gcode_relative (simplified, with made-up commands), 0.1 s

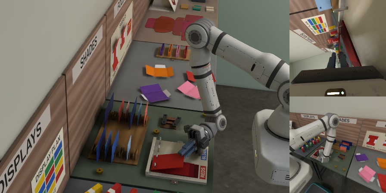R 426 75 65, 52 84 -18, -23 -7 -97, 13. Base. Camera 413 1366 1067, 11 -85 -51, -99 -16 5

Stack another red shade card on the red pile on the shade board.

G91 G1 X-1.2 Y-0.6 Z-0.2 A0.1 B0.1 C0.1 S52.8
